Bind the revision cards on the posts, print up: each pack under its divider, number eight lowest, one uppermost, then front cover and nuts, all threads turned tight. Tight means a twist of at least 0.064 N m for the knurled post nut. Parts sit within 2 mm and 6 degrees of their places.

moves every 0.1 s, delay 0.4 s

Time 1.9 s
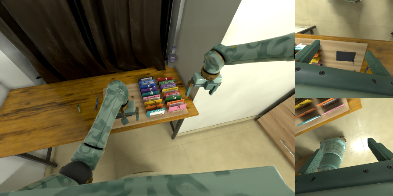C553 R566628352500600501600500508110e604533305 L475647327501600500400501491110e451608259

hold
R499500499
R494501498500501502500
R486504496499504506500
R478506494498506510500
R469507492497509513500e499510501 L500499499
R461507491496512516500e498511501
R453506490494515520500e498517501
R447504490493519523500e500522499
R444501492491523525500e500525498
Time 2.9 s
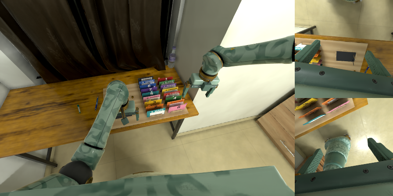C553 R558630350489599499599511501110e604536305 L475647327500600500400501491110e451608259

R443495495488527527500e501527496
R444491499486532529500e502529494
R448487505483536530500e502532492
R456485513480539531500e501535490
R467486520476543530500e502535487
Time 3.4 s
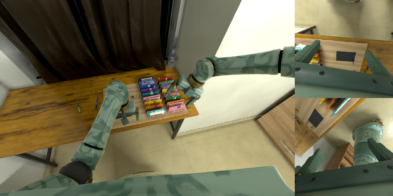C553 R532632346451587496582545465110e603547305 L475647327501600500400501491110e451608259

R481490526472546529500e503535484
R496496530469548529500e503536481
R510505533466551528500
R520513534464554527500
R524517531464554527500
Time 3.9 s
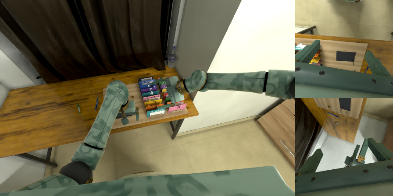C553 R509626352417552520508546412110e604564300 L475647327501600500400501491110e451608259

R524518525467551525500e490537478
R523518517470548523500
R525521508470546521500
R528525498470545519500
R529530487470543517500e483528479
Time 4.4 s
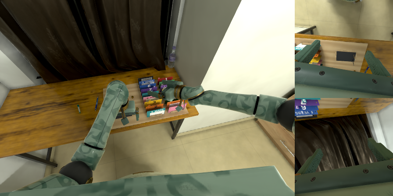C553 R516631369437541565423472443110e602582290 L475647327501600500400501491110e451608259

R530533476470541516500e483528476
R529535468471539514500e484524476
R527533462472536511500e485520477
R525531457473533509500e486518477
R522527454474530507500e487516477
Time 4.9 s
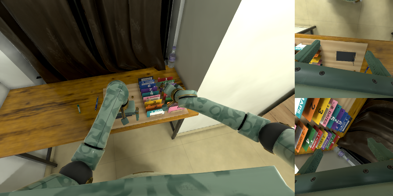C553 R530644368477566571431437536110e594596279 L475647326501600500400501491110e451608259

R520524454476527505500e488514478
R517520456478523504500e489512480
R515516459480520503500e491510481
R513512462483517502500e492508483
R511510467486514501500e493507485
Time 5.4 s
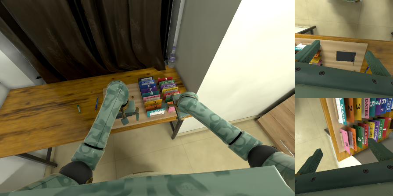C553 R542659349496591542478458588110e589604269 L475647327501600500400501491110e451608259

R509507473488511500500e494505489
R507505480491508500500e495504492
R504503486494505500500e496502494
R503501492497503500500
R501500497
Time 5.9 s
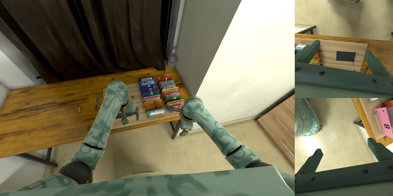C553 R550668327500600508515492599110e584610258 L475647327501600500400501491110e451608259

R501500499499500500500
R500500500
hold
R500500498500500500460 L500500500500501500486
R501499492500500500460 L500502499500504500500
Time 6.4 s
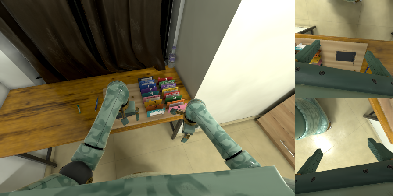C553 R552669321500600500522500598110e583610256 L475647327501600500400501491110e451608260

R501499484501500500460 L501505497500510500500
R502499474501500500460 L503509495500519500500
R502499470500500500460 L504513493500527500500
R501499479500500500486 L505516491500533500500
R501500490 L506519490500538500500
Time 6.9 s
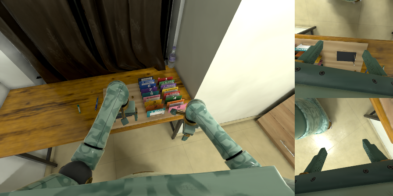C553 R552669319500600500522500598063e584611253 L475648326501600500400501495096e450608259

L506520490500540499500
L506520490499540499500
L506519490499539500500
L506519490500539500500
L506519490500539500500
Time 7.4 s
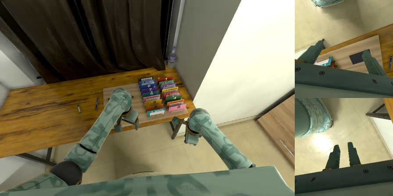C553 R553669309500600501522499598020e588611245 L478657322500600500414500551096e440609260

L507519490500539499500
L506518490500538499500
L505517491500535499500
L504513493500527500500
L503508495500519500500
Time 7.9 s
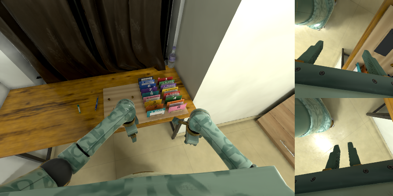C553 R553669309500600501522499598020e588611245 L482667317500600500470500595096e434607262

L502504498500510500500
hold
hold
hold
L500500499
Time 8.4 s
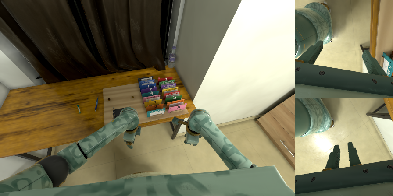C553 R553669309500600501522499598020e588611245 L484675313500600500521500598096e433606263

hold
hold
L500499499
hold
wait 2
B501500501
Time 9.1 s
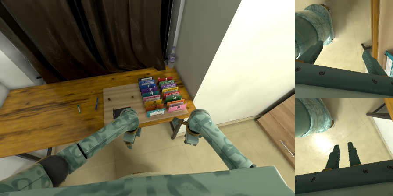C553 R553669309500600501522499598020e588611245 L484675313500600500521500598096e433607263

L500500500 B503499503
B507497506
B511495510
B514494514
B517494516
B521493519
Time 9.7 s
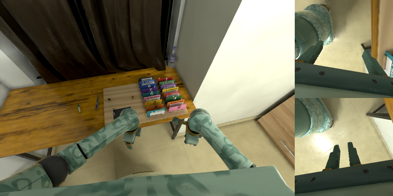C553 R553669309500600501522499598020e588611246 L484675313500600500521500598096e433607263

B524491522
B526490524
B528489526
B530489528
B531488529
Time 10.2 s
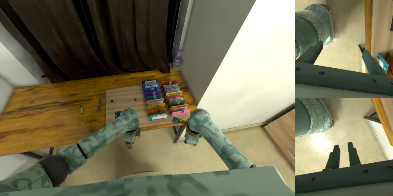C553 R553669309500600501522499598020e588611248 L484675313500600500521500598096e433607264

B533488530
B534488532
B535488532
B535487532
B534487532
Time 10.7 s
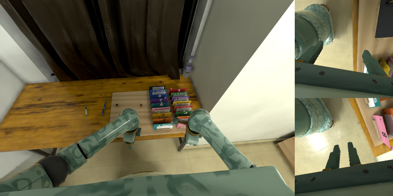C553 R553669309500600501522499598020e588611248 L484675313500600500521500598096e433607264

B533487531
B533488530
B532489529
B530489528
B527489526
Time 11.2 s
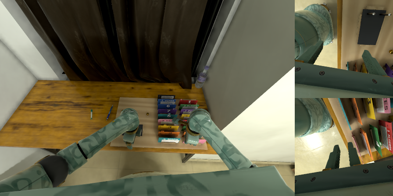C553 R553669309500600501522500598020e588611248 L484675313500600500521500598096e433607264

B525490523
B523492521
B520493518
B516494515
B513495512
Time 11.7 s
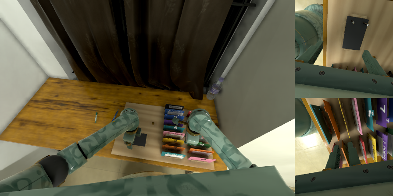C553 R553669309500600500522500598020e588611247 L484675313500600500521500598096e433607263

B510496509
B506497506
hold
hold
hold
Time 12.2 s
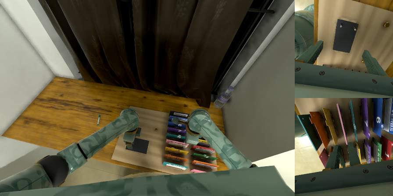C553 R553669309500600501522500598020e588611246 L484675313500600500521500598096e433607263

R500502499e504501502 L500502499
R500508500e512504507 L500509500e500509500
R500516501e517509512 L500517500e500517500
R500521500e519511514 L500521500e500521501
R500522499e519511514 L500521500e500522501
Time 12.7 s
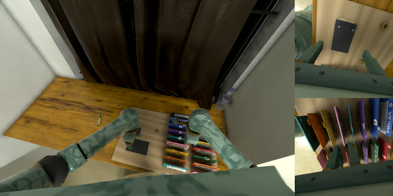C553 R553669309500600501522499598020e589611246 L484675313500600500521500598096e433607263

R500517500e519508515 L500516500e499520501
R500508500e517500515 L500508500e499512500
Re511495510
hold
hold
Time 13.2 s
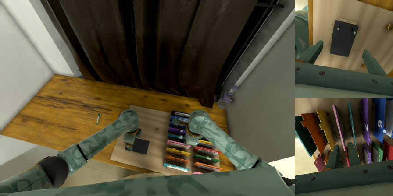C553 R553670308500600501522499598020e598607252 L484675312500600500521500598096e433608262

hold
R499504499
R498510498
R498518497499500500500
R498525497
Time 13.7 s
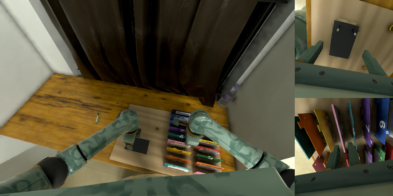C553 R553669308500600501522499598020e601604254 L484675312500600500521500598096e433607262

R498526499
R499523500
R500515500
R500507499
hold
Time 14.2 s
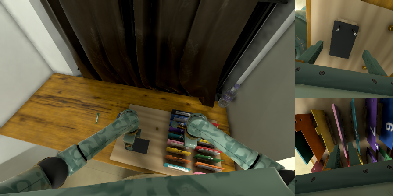C553 R552676307500600500522500598020e598605254 L484675312500600500521500598096e433607262

hold
R500500500500501500480
R500500500
hold
hold
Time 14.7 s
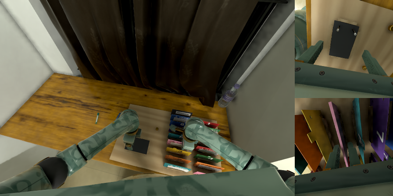C553 R552683307500600500522500598020e596606254 L484675312500600500521500598096e433607262

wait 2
R500498500
R500493500 L502498501502500499500
R500485500 L505497502506501498500
R500472500 L509496503511502497500
R500460500 L513494505514502495500
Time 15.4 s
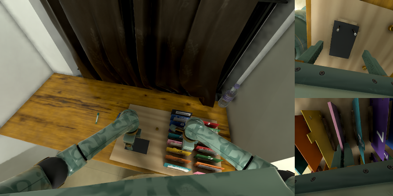C553 R552684307500600500523500597004e596606254 L484675312500600500521500598096e433607262

R500454500 L516492505516503494500
R499454501499500500500 L517491506518503494500
R496463506497501501500 L516491506518503494500
R493475512495502501500 L516490506518503493500
R491487518494504502500 L516490506518503493500
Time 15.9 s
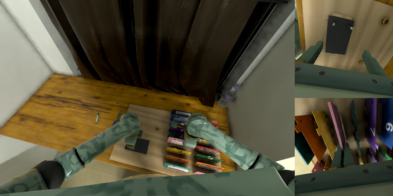C553 R552670307500600500523500597004e601603254 L489672314506598517523482596096e430608258

R489495520494505502500 L516490506518503494500
R488499521493505502500e480502522 L517489505518503494500
R487499521493505503500e478501522 L517489505518503494500
R485499519494505503500 L516489505518503494500
R483499515494504502500 L516489506519503494500
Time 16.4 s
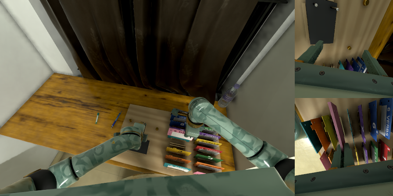C553 R549655313497600493527507596004e598602264 L498667317518586547524449583096e426610252

R480499510494504502500 L516489505519503494500
R477499507495504502500 L516488504518503494500
R475499505495504502500 L516487504518503494500
R476499504495504502500 L515488503518503494500
R481499503496503502500 L513489503515502495500
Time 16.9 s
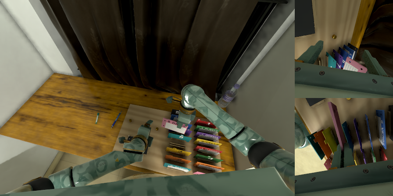C553 R541655322492598481534521592004e587602275 L506662320530563572521422560096e427611247

R487499502497502501500 L511491502512502496500
R494499501 L506494501508501497500
R498499500 L502498500
L500499500501500500500
hold
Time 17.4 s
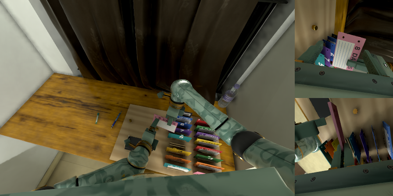C553 R529655325487595472539530587004e578601281 L514656322539536585514407533096e432613243

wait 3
L500499501
hold
L500499501
hold
hold
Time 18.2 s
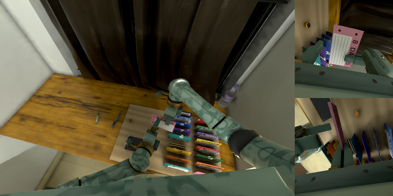C553 R528655325487595472540531586004e577601281 L515655322540531586513405528096e433613243

L502501503
L505502508500500499500
L508503513
L509504516500501499500
L507503512
